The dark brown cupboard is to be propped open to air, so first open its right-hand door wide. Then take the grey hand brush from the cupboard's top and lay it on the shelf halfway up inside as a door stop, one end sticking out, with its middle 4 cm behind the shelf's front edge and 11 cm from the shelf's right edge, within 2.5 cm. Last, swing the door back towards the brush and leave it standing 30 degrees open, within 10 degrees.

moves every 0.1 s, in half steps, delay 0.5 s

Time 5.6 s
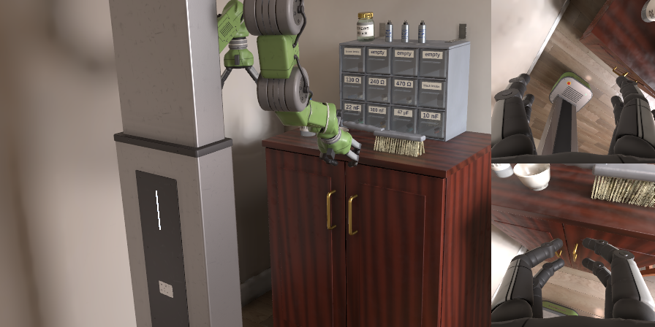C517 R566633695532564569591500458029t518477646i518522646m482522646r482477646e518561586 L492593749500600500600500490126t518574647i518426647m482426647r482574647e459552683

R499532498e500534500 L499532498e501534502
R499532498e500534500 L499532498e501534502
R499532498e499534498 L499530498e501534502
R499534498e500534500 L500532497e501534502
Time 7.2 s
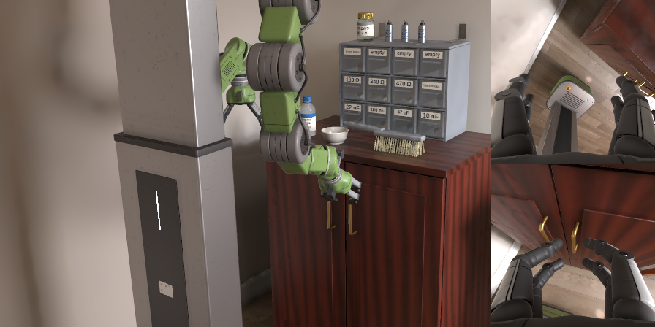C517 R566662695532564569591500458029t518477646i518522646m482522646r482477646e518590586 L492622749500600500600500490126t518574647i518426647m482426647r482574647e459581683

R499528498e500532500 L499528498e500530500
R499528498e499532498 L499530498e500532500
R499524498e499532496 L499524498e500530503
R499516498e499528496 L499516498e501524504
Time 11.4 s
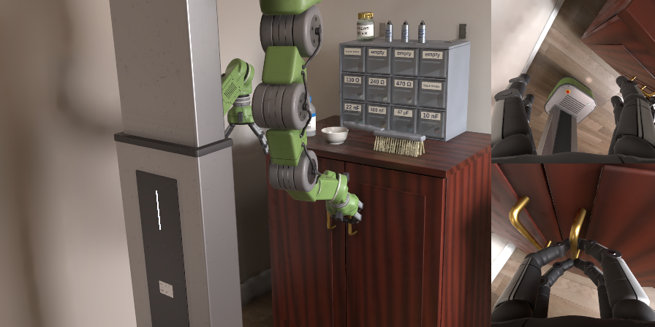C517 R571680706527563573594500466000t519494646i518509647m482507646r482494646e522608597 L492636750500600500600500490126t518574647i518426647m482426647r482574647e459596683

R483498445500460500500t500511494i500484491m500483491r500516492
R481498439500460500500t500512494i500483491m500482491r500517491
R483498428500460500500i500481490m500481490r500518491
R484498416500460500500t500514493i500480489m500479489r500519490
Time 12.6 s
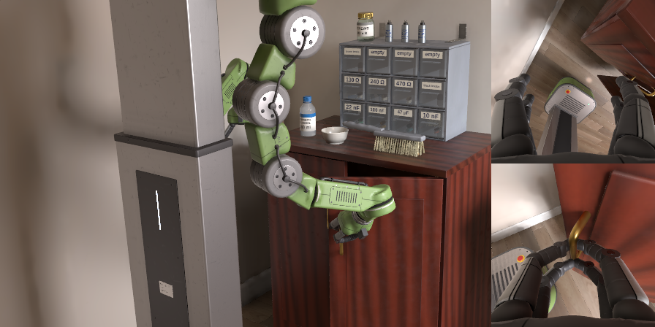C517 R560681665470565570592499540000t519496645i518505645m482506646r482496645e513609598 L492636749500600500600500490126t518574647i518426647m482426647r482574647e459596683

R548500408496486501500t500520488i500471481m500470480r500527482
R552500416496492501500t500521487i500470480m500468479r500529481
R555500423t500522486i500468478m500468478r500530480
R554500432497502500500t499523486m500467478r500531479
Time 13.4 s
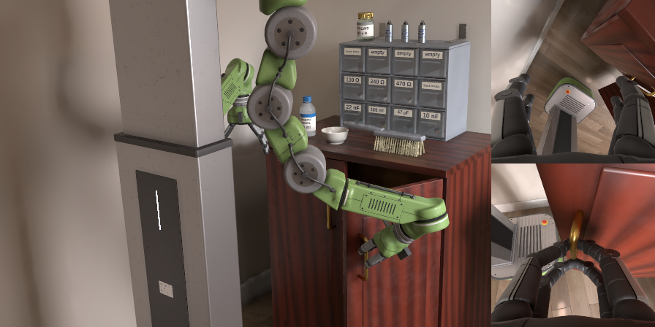C517 R574681626453567557577499564000t519495645i518505645m482506645r482496645e535608600 L492636749500600500600500490126t518574647i518426647m482426647r482574647e459596683

R540498470497510500500t500527482i500463472m500462472r500535474
R535500476497510500500i500463471m500462471r500535473
R528500481497508500500
R522498486497508500500
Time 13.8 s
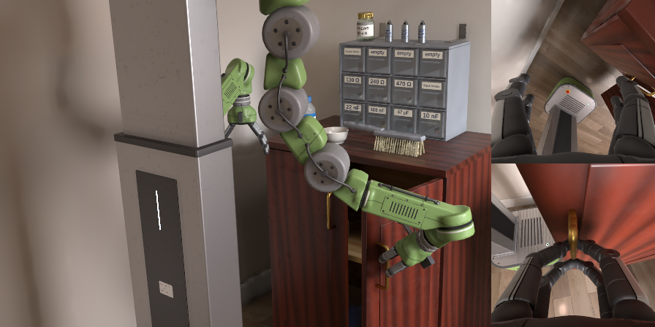C517 R585681614456568559579499561000t519495645i518505645m482506645r482496644e546607595 L492636749500600500600500490126t518574647i518426647m482426647r482574647e459596683

R516498491
hold
hold
hold
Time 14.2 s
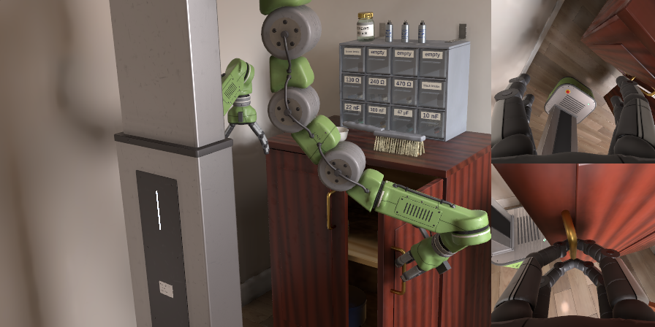C517 R593681608460569561583499556000t519495645i518505645m482506645r482497644e552605592 L492636749500600500600500490126t518574647i518426647m482426647r482574647e459596683

R501500502t499523485i500467476m500466476r500531478
Rt499504495i500488491m500487491r500510493
Rt500482500i500516500m500515500r500483501
Rt500478502i500527502m500525502r500473503
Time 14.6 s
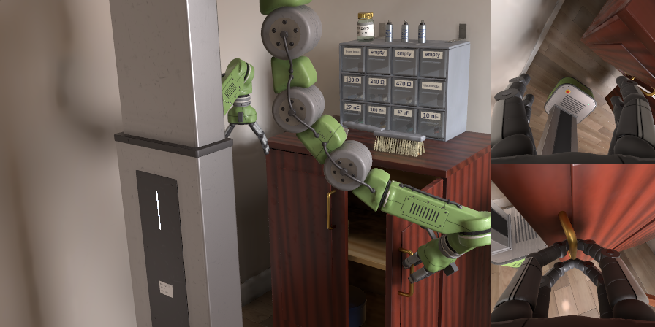C517 R595681606462569561585499553000t519495645i518505645m482506645r482496644e553605591 L492636749500600500600500490126t518574647i518426647m482426647r482574647e459596683

R499498498t500478502r500475503
Rm500515501
hold
Rt500499500
R500494497
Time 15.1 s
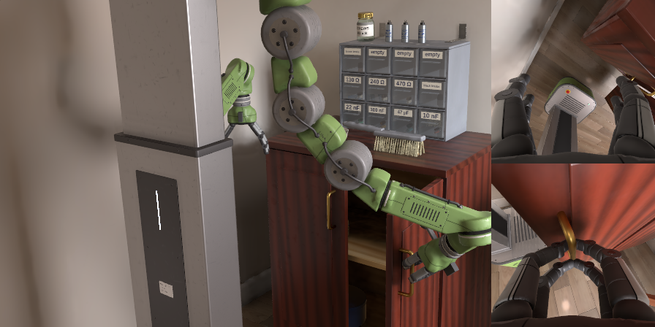C517 R596681607462569561585500553008t518486645i518510644m482511644r482489644e554605591 L492636749500600500600500490126t518574647i518426647m482426647r482574647e459596683

R504486489
R511472482
R518458477499500498500
R522442483495500494500
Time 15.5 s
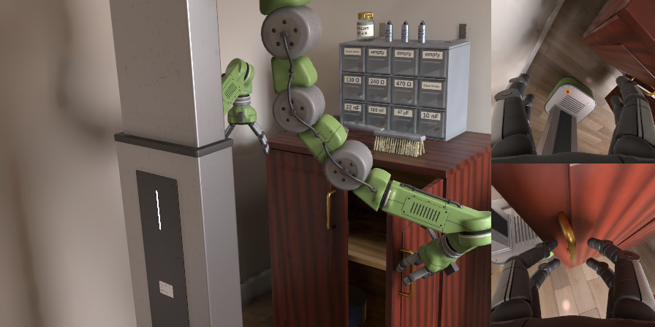C517 R596681607462569561585500553045t518469646i518531647m482531646r482469647e554605591 L492636749500600500600500490126t518574647i518426647m482426647r482574647e459596683

R526426501489500488500
R526410518484498482500
R527394532480498477500
R527386542479498476500
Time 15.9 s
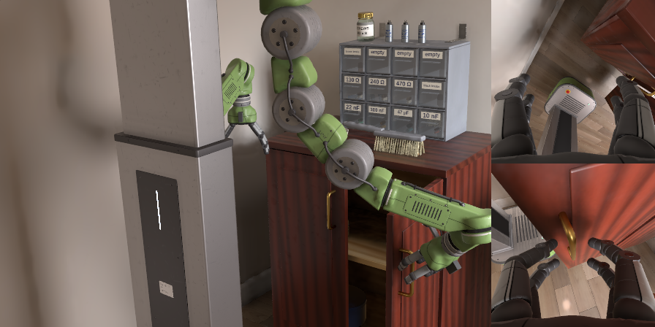C517 R598677604462570561585500553046t518469646i518531647m482531646r482469647e555602590 L492636749500600500600500490126t518574647i518426647m482426647r482574647e459596683

R526384551478498474500
R520388560479496476500
R513396573480496477500
R502408589482496479500
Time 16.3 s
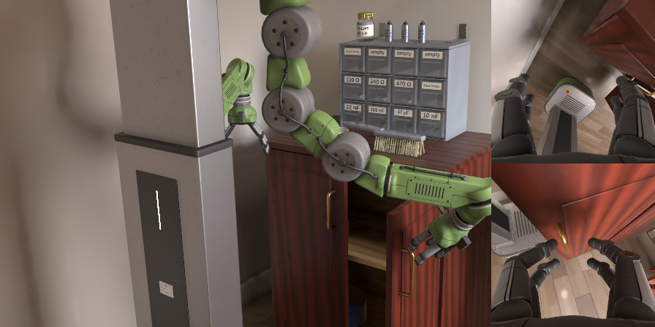C517 R604661605469579554584496554046t518469646i518531647m482531646r482469647e549597594 L492636749500600500600500490126t518574647i518426647m482426647r482574647e459596683

R492420602484496482500
R482434609486494485500
R474446612489494488500
R470454616491494492500
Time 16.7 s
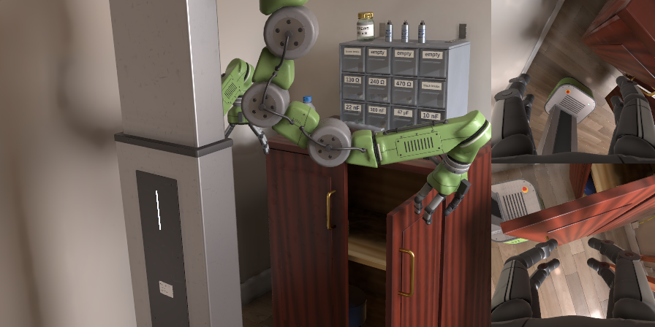C517 R609637615484591539582490557046t518469646i518531647m482531646r482469647e542590600 L492636749500600500600500490126t518574647i518426647m482426647r482574647e459596683

R468458614492494493500
R468460617491494492500
R467462615490494493500
R465462617490494493500e525480556
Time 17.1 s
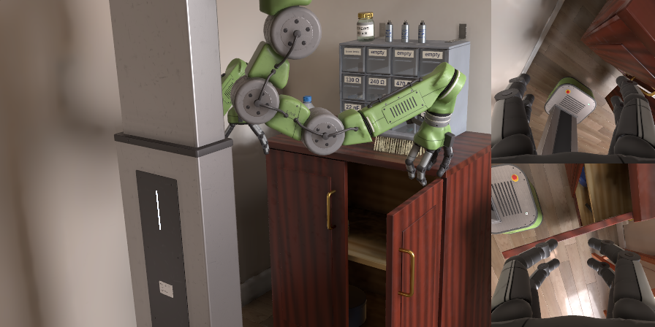C517 R607622637496596527578487561046t518469646i518531647m482531646r482469647e539586605 L492636749500600500600500490126t518574647i518426647m482426647r482574647e459596683

R467462615491494492500e524478565
R468460617491494492500
R465460617491494492500
R465464617492494493500
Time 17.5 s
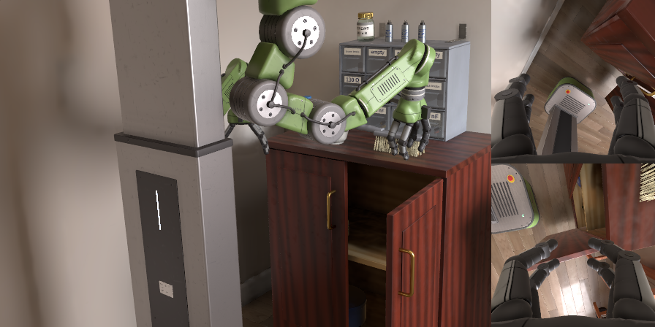C517 R601613661501598519575487565046t518469646i518531647m482531646r482469647e541580613 L492636749500600500600500490126t518574647i518426647m482426647r482574647e459596683

R468466617492494493500
R470472616494496492500e508450590 Le501502502
R470482613494496492500
R471490607495496494500
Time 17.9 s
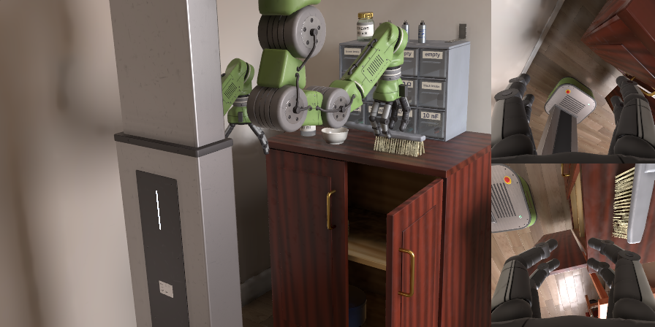C517 R594605686506599511571489569046t518469646i518531647m482531646r482469647e546573628 L492636749500600500600500490126t518574647i518426647m482426647r482574647e459596683

R475500599496496495500
R480506586499498496500
R483510573499498496500
R487512562
